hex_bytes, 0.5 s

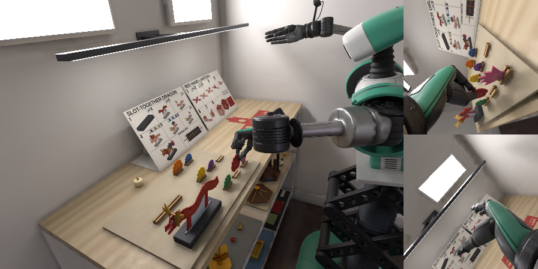R 313 88 1171, -99 14 -8, -7 2 100, 96, tips 15 -12 123, 21 106 124, 4 106 125, -13 107 122, -28 104 102. L 96 494 809, -47 65 -60, 84 12 -52, 0, tips 15 -36 125, 17 -49 125, 6 -44 69, -10 -40 61, -21 -40 56. Base. Camera 580, -4 43 90, 100 10 0

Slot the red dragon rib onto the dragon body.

8008008008008008000008008008008008008008008008008008008008008008003E86D6668ADE864A72FFF8008008008008008008007FF7D08017FC7E27F87F87DE800800800
